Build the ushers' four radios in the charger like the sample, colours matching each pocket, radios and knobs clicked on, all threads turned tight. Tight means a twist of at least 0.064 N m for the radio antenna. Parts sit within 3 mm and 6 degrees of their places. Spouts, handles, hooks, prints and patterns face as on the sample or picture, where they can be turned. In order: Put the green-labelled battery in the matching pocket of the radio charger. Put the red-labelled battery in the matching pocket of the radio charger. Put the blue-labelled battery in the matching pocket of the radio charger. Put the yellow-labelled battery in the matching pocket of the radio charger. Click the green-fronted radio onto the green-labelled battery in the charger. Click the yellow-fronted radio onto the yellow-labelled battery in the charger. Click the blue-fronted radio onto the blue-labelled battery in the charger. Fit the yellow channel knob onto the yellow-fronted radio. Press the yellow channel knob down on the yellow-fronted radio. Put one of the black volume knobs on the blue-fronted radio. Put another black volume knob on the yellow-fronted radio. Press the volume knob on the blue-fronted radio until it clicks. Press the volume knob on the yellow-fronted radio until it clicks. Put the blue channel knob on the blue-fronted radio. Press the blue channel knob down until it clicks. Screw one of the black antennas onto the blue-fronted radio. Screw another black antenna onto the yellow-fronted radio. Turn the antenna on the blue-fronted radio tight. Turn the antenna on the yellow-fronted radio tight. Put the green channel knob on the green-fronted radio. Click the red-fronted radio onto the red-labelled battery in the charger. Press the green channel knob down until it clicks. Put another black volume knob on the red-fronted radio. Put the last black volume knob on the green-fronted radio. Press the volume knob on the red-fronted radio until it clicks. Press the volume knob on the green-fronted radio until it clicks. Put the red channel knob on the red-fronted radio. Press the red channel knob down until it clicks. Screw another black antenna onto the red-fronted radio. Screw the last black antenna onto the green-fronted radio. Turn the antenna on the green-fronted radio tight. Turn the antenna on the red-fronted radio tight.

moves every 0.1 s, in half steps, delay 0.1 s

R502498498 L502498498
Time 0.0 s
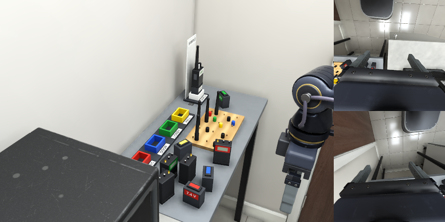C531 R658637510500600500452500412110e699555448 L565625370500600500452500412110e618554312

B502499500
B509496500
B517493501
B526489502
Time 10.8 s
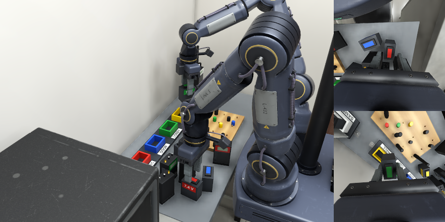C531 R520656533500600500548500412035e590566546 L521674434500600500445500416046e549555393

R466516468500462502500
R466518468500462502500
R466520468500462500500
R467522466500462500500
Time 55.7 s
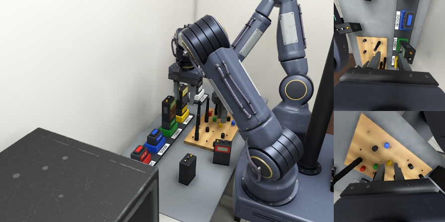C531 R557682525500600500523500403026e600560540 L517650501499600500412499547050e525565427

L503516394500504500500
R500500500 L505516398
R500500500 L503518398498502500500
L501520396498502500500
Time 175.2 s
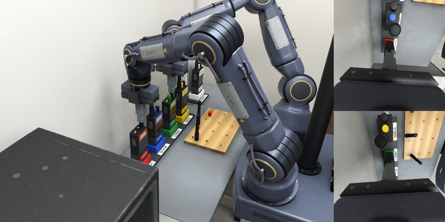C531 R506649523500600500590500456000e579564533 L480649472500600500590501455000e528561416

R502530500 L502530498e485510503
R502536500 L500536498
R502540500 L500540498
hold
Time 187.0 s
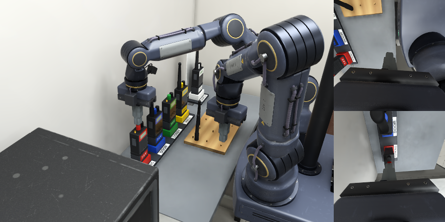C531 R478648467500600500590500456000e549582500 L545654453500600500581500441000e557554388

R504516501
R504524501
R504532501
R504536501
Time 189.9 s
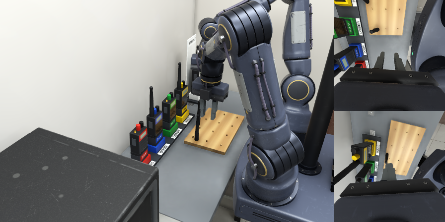C531 R540650536500600499599500483000e611556535 L535652489500600500587500451027e539556423

R529514572500492500500 L480514569502494500500e475522564
R522510556500494500500 L487520548502494500500e479520547
R514508538502496500500 L495522523
R509506523 L499518506
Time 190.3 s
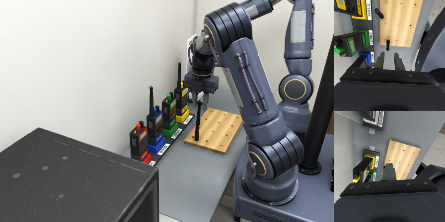C531 R546653552500600499599500488000e613557537 L531656503500600499590500456027e535560434

R504502509 L500512498
L501506496
R500498498
hold
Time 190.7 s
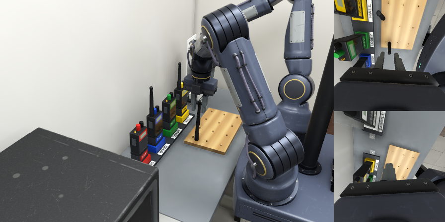C531 R546654554500600500599500489000e613557537 L530658503500600500590500456027e535561435

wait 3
R499500496 L501500496
R499500494
hold
L500498498
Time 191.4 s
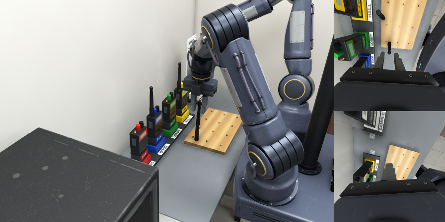C531 R546654554500600500599500489000e613557537 L530658503500600500590500456027e535561435

R500498498
L500500498
L500508498
L501518496
L501532496
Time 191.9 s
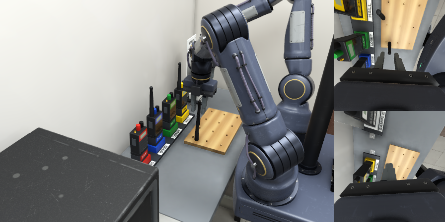C531 R546654554500600500599500489000e613557537 L530660503500600500590500456027e535561436

L500542498
L500542498
L500536498
L500524498
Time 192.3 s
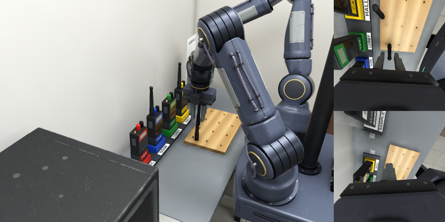C531 R546654554500600500599500489000e612557537 L530669503500600500590500456027e533563440

L503516497
L503508497
hold
hold
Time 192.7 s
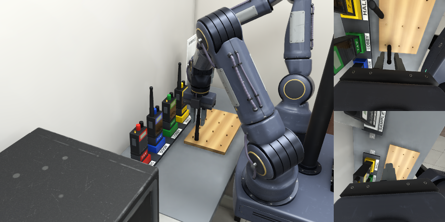C531 R546654554500600500599500489000e613557537 L530671503500600500590500456027e533564441

L500498498500500500473
hold
hold
hold
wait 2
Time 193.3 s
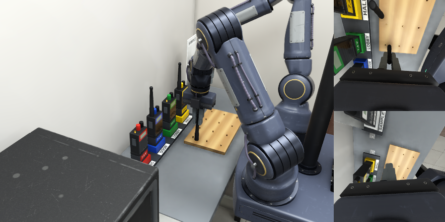C531 R546654554500600500599500489000e613557537 L530671503500600500590500456010e533564441

L500494498
L500480498
R497498493500500500527 L495460493502498500500
R494496482 L485438486502492500500
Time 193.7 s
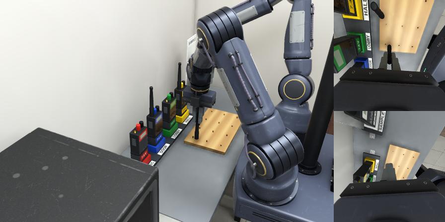C531 R546654553500600500599500489000e612557537 L530667502500600500590501456010e534562438

R486494464 L469426474500484500500
R474492443 L453420463500476500500e504482439
R465492427 L439422453500472500500
R459494417 L430424447500468500500
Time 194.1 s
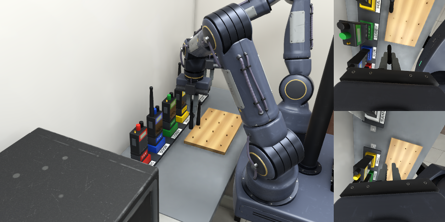C531 R541653543500600500599500489027e609557536 L520651495500600501596501471010e535558426

R462502422 L428430445500466500500
R472514440 L428438445498464500500
R484520463 L426440446498464500500
R494522482 L423440443500464500500
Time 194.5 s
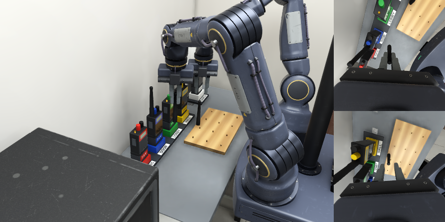C531 R534655529500600500599500489027e602557536 L504636483500600500600500498010e537556415

R499516494 L425446442500464500500
R502508498 L423450442500462502500
R502504500 L423456443500462502500
L428470447500464500500
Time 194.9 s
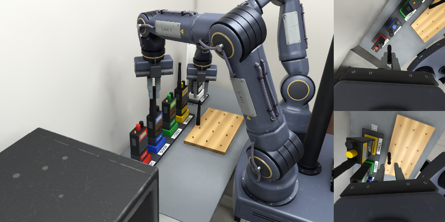C531 R534658529500600500599500489027e600558536 L487625471500600501597500525010e537556411

L437488453500470500500
L453512465500478502500
L472526477500486502500
L490528490500494500500
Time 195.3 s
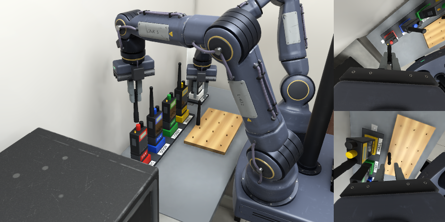C531 R534658529500600500599500489027e600558536 L476627463500600500591500542010e535557411

L498520498500498500500
L502510500
L502502500
hold
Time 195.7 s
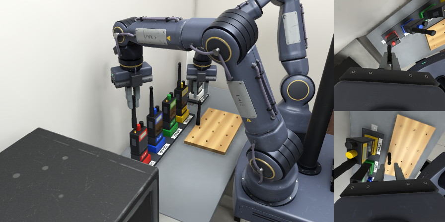C531 R534658529500600500599500489027e600558536 L476630463500600500590500543010e534558411

hold
hold
hold
R502498500
L504498501
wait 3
R502510500
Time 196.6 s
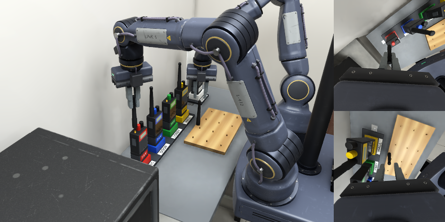C531 R534658529500600500599500489027e600558536 L476630463500600500590500543010e534558411

R502522500
R502534498
R502542498
R502542498
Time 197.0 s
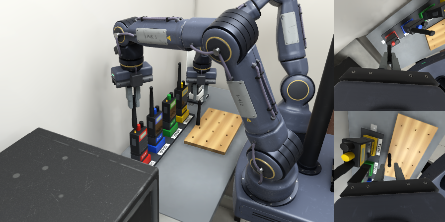C531 R534664529500600500599500489027e596559537 L476630463500600500590500543010e534558411

R502534498
R502524498
R502516500
hold
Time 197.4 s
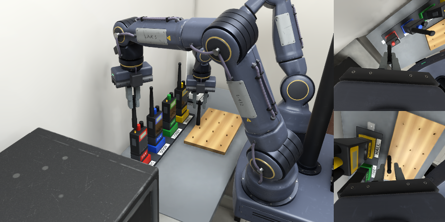C531 R534671529500600500599500489027e593561538 L476630463500600500590500543010e534558411

hold
hold
R502498498500500500473
hold
R500500498
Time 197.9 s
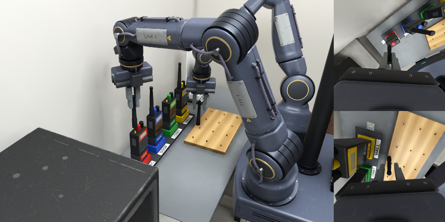C531 R534671529500600500599500489021e593561538 L476630463500600500590500543010e534558411

hold
hold
hold
R502492498
R502480498
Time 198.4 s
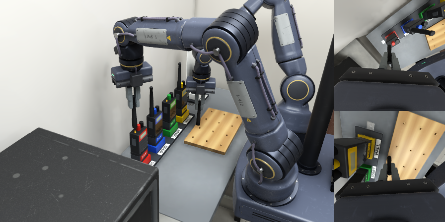C531 R534671529500600500599500489010e593561538 L476630463500600500590500543010e534558411

R500460492500496500500
R495440476500492500500
R487426458500486500500
R476418443500480500500
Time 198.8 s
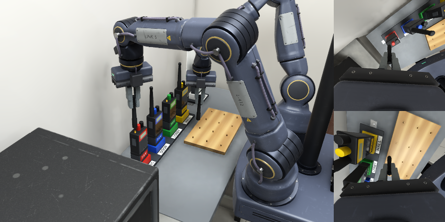C531 R532659524500600500600500495010e598558536 L476630463500600500590500543010e534558411

R467418437500476500500
R456418441500472500500
R445418453500468500500
R435424469500468500500
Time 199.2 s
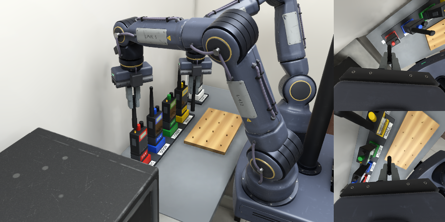C531 R523641512500600500599500516010e595558533 L476630463500600500590500543010e534558411

R427428486500468500500
R426438502500470500500
R431456513500474502500
R442480520500480502500
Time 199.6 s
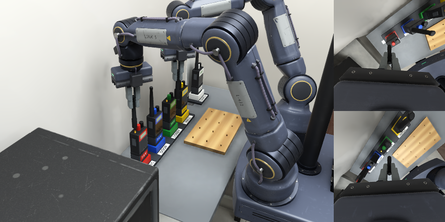C531 R507628511500600500593500537010e583562532 L476630463500600500590500543010e534558411

R461500518500486500500
R484512509
R497514503
R502508500 L502498498
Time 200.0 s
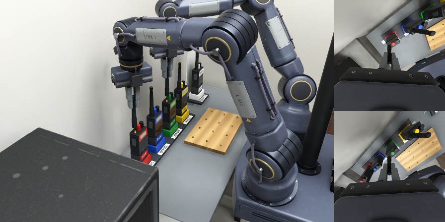C531 R501629513500600500590500543010e577564532 L476630463500600500590500543010e534558411

R502502500
hold
hold
R502508500 L502508498
R502516500 L502516498
